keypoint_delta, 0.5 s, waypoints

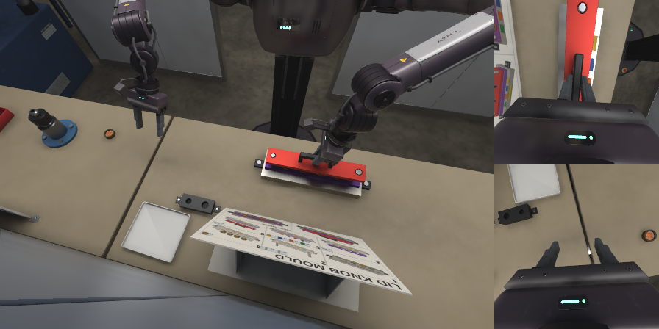R -338 623 468, -20 87 -46, -91 1 41, 70. L 182 647 361, -21 98 6, 25 0 97, 16. Base. Camera 767, -4 88 47, 100 4 0

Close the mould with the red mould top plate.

R500500500 L500516500499500494502500508 B500500500
